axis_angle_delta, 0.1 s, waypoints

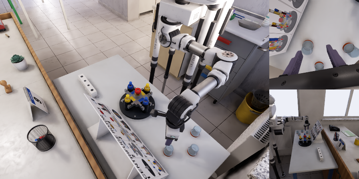R 680 334 108, 0 0 -100, -85 -53 1, 62. Base. Camera 1035 432 774, -51 -44 -74, -68 74 2

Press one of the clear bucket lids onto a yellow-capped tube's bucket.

position: 1.3 3.0 -1.8; rotation: 0.12 -0.03 0.99 3.0
base: 0.0 0.1 -0.1
